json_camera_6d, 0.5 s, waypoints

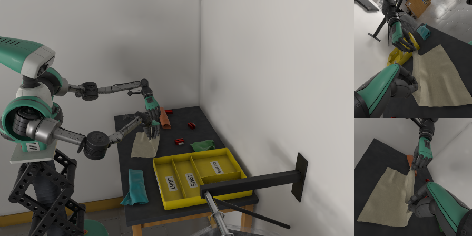R -149 101 1863, 5 83 56, 28 -55 79, 0, tips 14 40 125, 21 52 126, 4 52 126, -13 47 122, -28 49 109. L -147 10 2028, 18 89 42, -27 -37 89, 0, tips 18 -46 123, 21 -55 125, 4 -49 126, -12 -47 122, -27 -49 109. Base. Camera 1069, -3 -88 -47
{"right": {"position": [-0.149, 0.101, 1.863], "rotation": [-0.959, -0.117, 0.256, 0.278, -0.547, 0.790], "gripper": 0.000, "thumb": [0.014, 0.040, 0.125], "index": [0.021, 0.052, 0.126], "middle": [0.004, 0.052, 0.126], "ring": [-0.013, 0.047, 0.122], "little": [-0.028, 0.049, 0.109]}, "left": {"position": [-0.147, 0.010, 2.028], "rotation": [-0.946, 0.275, -0.174, -0.270, -0.367, 0.890], "gripper": 0.000, "thumb": [0.018, -0.046, 0.123], "index": [0.021, -0.055, 0.125], "middle": [0.004, -0.049, 0.126], "ring": [-0.012, -0.047, 0.122], "little": [-0.027, -0.049, 0.109]}, "base": [0.000, 0.000, 0.000]}

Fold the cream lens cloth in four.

{"right": {"position": [-0.188, 0.115, 1.871], "rotation": [-0.964, -0.109, 0.242, 0.263, -0.527, 0.808], "gripper": 0.000, "thumb": [0.017, 0.061, 0.117], "index": [0.020, 0.041, 0.121], "middle": [0.005, 0.044, 0.122], "ring": [-0.013, 0.047, 0.122], "little": [-0.028, 0.049, 0.109]}, "left": {"position": [-0.183, 0.023, 2.040], "rotation": [-0.960, 0.240, -0.144, -0.230, -0.382, 0.895], "gripper": 0.000, "thumb": [0.017, -0.060, 0.118], "index": [0.020, -0.048, 0.122], "middle": [0.005, -0.042, 0.123], "ring": [-0.012, -0.047, 0.122], "little": [-0.027, -0.049, 0.109]}, "base": [0.000, 0.000, 0.000]}
